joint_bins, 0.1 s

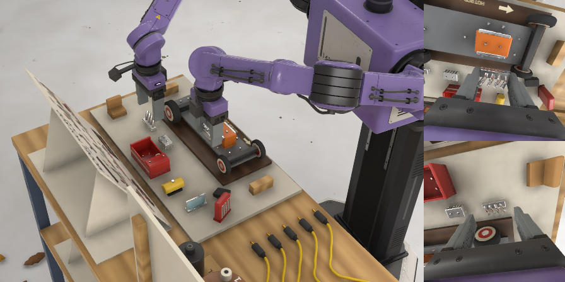R joints 116 42 52 92 85 83 9, 547 -238 854, 1 0 -100, 14 -99 0, 73. L joints 115 6 65 88 93 84 -125, 467 -44 884, 0 1 -100, -13 99 1, 53. Torso joints 668. Base. Camera 969 1025 1914, -32 -67 -67, -90 43 0

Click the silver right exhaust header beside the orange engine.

128 128 128 128 128 128 128 199 127 127 128 128 127 127 129 117 128 128 128 128
